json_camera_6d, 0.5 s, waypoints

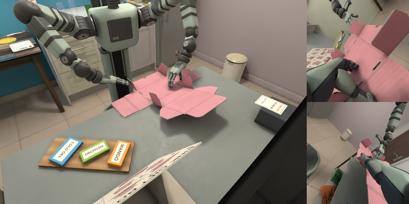R -208 -62 919, 14 71 69, 90 -38 22, 23, tips 46 87 63, 22 118 85, 3 127 88, -15 122 82. L 120 -112 966, 7 81 58, 74 -43 52, 81, tips 14 10 102, 17 -82 106, 4 -88 106, -10 -90 102. Base. Camera 1379, -3 -76 -65
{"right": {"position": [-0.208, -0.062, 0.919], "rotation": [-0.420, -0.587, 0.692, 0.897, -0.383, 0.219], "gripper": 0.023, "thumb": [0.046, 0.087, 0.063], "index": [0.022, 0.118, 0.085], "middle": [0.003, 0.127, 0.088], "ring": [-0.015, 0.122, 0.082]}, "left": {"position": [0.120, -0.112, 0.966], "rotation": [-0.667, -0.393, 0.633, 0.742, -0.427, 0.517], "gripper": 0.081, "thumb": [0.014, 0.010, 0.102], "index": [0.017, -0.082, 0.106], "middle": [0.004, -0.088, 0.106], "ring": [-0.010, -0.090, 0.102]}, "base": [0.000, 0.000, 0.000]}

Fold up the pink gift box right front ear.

{"right": {"position": [-0.164, -0.092, 0.936], "rotation": [-0.518, -0.556, 0.650, 0.836, -0.167, 0.523], "gripper": 0.024, "thumb": [0.047, 0.087, 0.063], "index": [0.022, 0.120, 0.081], "middle": [0.004, 0.131, 0.084], "ring": [-0.014, 0.122, 0.082]}, "left": {"position": [0.123, -0.103, 0.982], "rotation": [-0.670, -0.410, 0.619, 0.738, -0.460, 0.494], "gripper": 0.067, "thumb": [0.016, 0.007, 0.103], "index": [0.018, -0.077, 0.107], "middle": [0.004, -0.086, 0.107], "ring": [-0.010, -0.091, 0.102]}, "base": [0.000, 0.000, 0.000]}
